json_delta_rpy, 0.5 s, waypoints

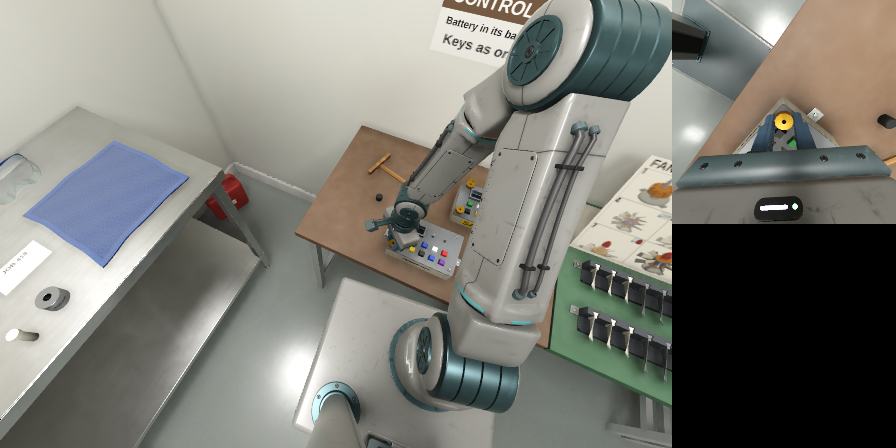R 347 124 66, 0 1 -100, 78 62 1, 25. Base. Camera -16 172 785, 45 16 -88, 33 -94 0

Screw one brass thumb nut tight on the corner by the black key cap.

{"arm": {"position": {"x": -0.1, "y": -0.9, "z": -0.2}, "rotation": {"roll": -0.5, "pitch": 0.2, "yaw": -63.6}, "grip": 0.15}, "base": {"forward": -0.1, "left": 0.0, "turn_left": 0.0}}
